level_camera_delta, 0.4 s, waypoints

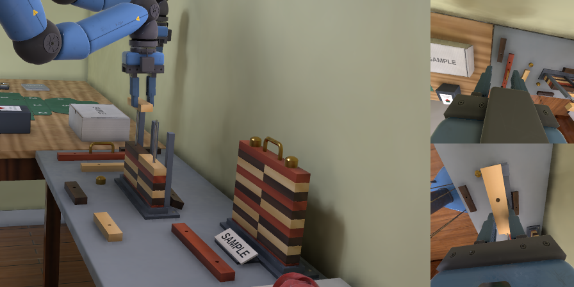R -157 282 1585, 5 100 -2, 93 -4 38, 29. L -170 239 1999, 0 100 0, 36 0 -93, 44. Base. Camera 520, 2 23 97, 100 -9 0

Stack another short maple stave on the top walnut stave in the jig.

R499525500502500502471 L500500500 B500500500
